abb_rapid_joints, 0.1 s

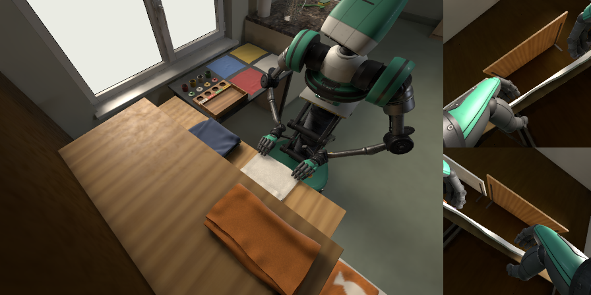R joints 3 34 -52 100 -106 -54 127, 452 -88 -6, 89 14 -43, 42 5 90, 50, tips 15 14 124, 21 79 126, 4 79 125, -12 79 122, -27 81 109. L joints 8 39 -57 99 -102 -57 129, 457 107 -9, 89 -14 -43, -42 6 -90, 50, tips 15 -14 124, 21 -79 125, 4 -79 125, -13 -80 122, -27 -81 109. Torso joints 224. Base. Camera 1035 202 949, -39 -43 -81, -69 73 -6
T_ROB_R: MoveAbsJ [3.2,34.0,-52.2,99.7,-106.3,-53.6,127.4], vmax, fine, tool0;
T_ROB_R: g_MoveTo 49.8;
T_ROB_R: Set_thumb [14.8,14.1,124.1];
T_ROB_R: Set_index [21.1,78.9,125.6];
T_ROB_R: Set_middle [3.7,79.0,125.3];
T_ROB_R: Set_ring [-12.4,79.5,122.0];
T_ROB_R: Set_little [-27.4,81.4,109.3];
T_ROB_L: MoveAbsJ [7.8,38.9,-57.3,99.3,-102.2,-57.4,128.5], vmax, fine, tool0;
T_ROB_L: g_MoveTo 49.7;
T_ROB_L: Set_thumb [15.1,-14.4,124.3];
T_ROB_L: Set_index [21.3,-78.8,125.2];
T_ROB_L: Set_middle [3.8,-79.3,125.1];
T_ROB_L: Set_ring [-12.8,-79.7,121.7];
T_ROB_L: Set_little [-27.4,-81.4,108.9];
Set_torso [224.1];
Set_base [0.0,0.0,0.0];

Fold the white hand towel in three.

T_ROB_R: MoveAbsJ [3.6,33.9,-52.1,99.4,-106.1,-53.4,127.5], vmax, fine, tool0;
T_ROB_R: g_MoveTo 50.0;
T_ROB_R: Set_thumb [14.9,13.9,124.1];
T_ROB_R: Set_middle [3.7,79.1,125.3];
T_ROB_R: Set_ring [-12.4,79.7,122.0];
T_ROB_R: Set_little [-27.3,81.6,109.3];
T_ROB_L: MoveAbsJ [8.1,38.8,-57.2,99.0,-102.0,-57.1,128.6], vmax, fine, tool0;
T_ROB_L: Set_thumb [15.3,-14.7,124.3];
T_ROB_L: Set_index [21.2,-78.9,125.2];
T_ROB_L: Set_ring [-12.7,-79.2,121.7];
T_ROB_L: Set_little [-27.4,-81.6,108.8];
